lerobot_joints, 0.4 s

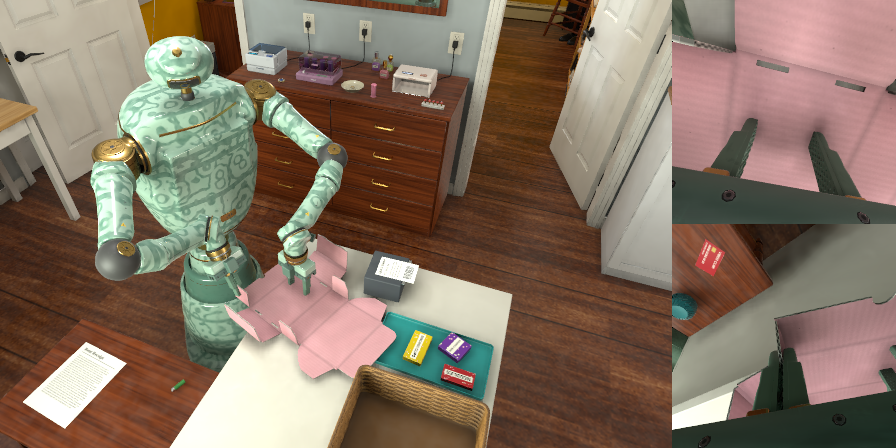R joints 87 35 -123 134 59 -95 142, 359 -139 42, 44 0 -90, -2 100 -1, 2. L joints 79 10 -99 81 100 -90 13, 456 9 15, 0 0 -100, 100 3 0, 54. Torso joints 327. Base. Camera 1188 -603 1088, -52 55 -66, 73 68 -1
{"right_j1.pos": 87.3, "right_j2.pos": 34.6, "right_j3.pos": -122.9, "right_j4.pos": 133.9, "right_j5.pos": 59.1, "right_j6.pos": -95.0, "right_j7.pos": 142.3, "right_grip.pos": 2, "left_j1.pos": 78.9, "left_j2.pos": 10.0, "left_j3.pos": -99.4, "left_j4.pos": 81.4, "left_j5.pos": 100.1, "left_j6.pos": -90.0, "left_j7.pos": 13.5, "left_grip.pos": 49, "t1.pos": 327.0, "forward.pos": 0.0, "left.pos": 0.0, "turn_left.pos": 0.0}

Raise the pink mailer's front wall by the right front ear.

{"right_j1.pos": 92.2, "right_j2.pos": 35.6, "right_j3.pos": -119.8, "right_j4.pos": 130.0, "right_j5.pos": 69.8, "right_j6.pos": -87.1, "right_j7.pos": 131.0, "right_grip.pos": 4, "left_j1.pos": 77.3, "left_j2.pos": 9.5, "left_j3.pos": -99.5, "left_j4.pos": 79.2, "left_j5.pos": 99.0, "left_j6.pos": -88.8, "left_j7.pos": 11.7, "left_grip.pos": 50, "t1.pos": 326.1, "forward.pos": 0.0, "left.pos": 0.1, "turn_left.pos": 0.0}
